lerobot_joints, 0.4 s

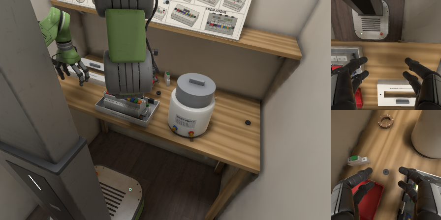R joints -31 -23 56 69 103 126 -40, 457 -126 897, 27 -46 -85, -93 -36 -10, 58, tips 19 -37 146, 18 37 146, -18 37 147, -18 -37 146. L joints -5 -59 52 117 124 142 39, 248 184 918, 1 1 -100, 1 100 1, 84, tips 18 50 147, 18 -50 147, -18 -49 147, -18 50 147. Torso joints 769. Base. Camera -312 -427 1442, 70 20 -68, 35 -93 8
{"right_j1.pos": -31.1, "right_j2.pos": -22.5, "right_j3.pos": 56.1, "right_j4.pos": 68.8, "right_j5.pos": 102.5, "right_j6.pos": 126.2, "right_j7.pos": -40.0, "right_grip.pos": 46, "right_thumb_x.pos": 18.5, "right_thumb_y.pos": -37.1, "right_thumb_z.pos": 146.4, "right_index_x.pos": 18.4, "right_index_y.pos": 36.9, "right_index_z.pos": 146.2, "right_middle_x.pos": -18.4, "right_middle_y.pos": 37.0, "right_middle_z.pos": 146.5, "right_ring_x.pos": -18.4, "right_ring_y.pos": -36.6, "right_ring_z.pos": 146.3, "left_j1.pos": -4.9, "left_j2.pos": -59.4, "left_j3.pos": 52.1, "left_j4.pos": 117.3, "left_j5.pos": 124.4, "left_j6.pos": 141.8, "left_j7.pos": 39.1, "left_grip.pos": 66, "left_thumb_x.pos": 18.3, "left_thumb_y.pos": 50.0, "left_thumb_z.pos": 146.5, "left_index_x.pos": 18.4, "left_index_y.pos": -49.7, "left_index_z.pos": 146.7, "left_middle_x.pos": -18.4, "left_middle_y.pos": -49.4, "left_middle_z.pos": 146.7, "left_ring_x.pos": -18.4, "left_ring_y.pos": 49.8, "left_ring_z.pos": 146.6, "t1.pos": 769.1, "forward.pos": 0.0, "left.pos": 0.0, "turn_left.pos": 0.0}

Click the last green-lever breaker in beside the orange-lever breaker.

{"right_j1.pos": -26.9, "right_j2.pos": -2.0, "right_j3.pos": 42.1, "right_j4.pos": 53.7, "right_j5.pos": 105.2, "right_j6.pos": 109.5, "right_j7.pos": -33.9, "right_grip.pos": 46, "right_thumb_x.pos": 18.5, "right_thumb_y.pos": -37.2, "right_thumb_z.pos": 146.4, "right_index_x.pos": 18.4, "right_index_y.pos": 37.2, "right_index_z.pos": 146.2, "right_middle_x.pos": -18.4, "right_middle_y.pos": 37.2, "right_middle_z.pos": 146.6, "right_ring_x.pos": -18.4, "right_ring_y.pos": -37.1, "right_ring_z.pos": 146.2, "left_j1.pos": -4.9, "left_j2.pos": -59.4, "left_j3.pos": 52.1, "left_j4.pos": 117.3, "left_j5.pos": 124.4, "left_j6.pos": 141.7, "left_j7.pos": 39.2, "left_grip.pos": 66, "left_thumb_x.pos": 18.3, "left_thumb_y.pos": 49.5, "left_thumb_z.pos": 146.4, "left_index_x.pos": 18.4, "left_index_y.pos": -50.0, "left_index_z.pos": 146.7, "left_middle_x.pos": -18.4, "left_middle_y.pos": -49.8, "left_middle_z.pos": 147.1, "left_ring_x.pos": -18.4, "left_ring_y.pos": 49.5, "left_ring_z.pos": 147.0, "t1.pos": 769.2, "forward.pos": 0.0, "left.pos": 0.0, "turn_left.pos": 0.0}
